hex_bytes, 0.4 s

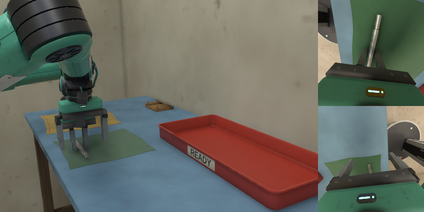R -222 308 835, 0 100 0, -88 -1 -48, 110. L -278 380 989, 0 100 0, 89 0 46, 26. Base. Camera 397, -1 25 97, 100 3 0

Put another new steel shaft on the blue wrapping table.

80080080080080080000085B88C5197F180E7FFC30800800800
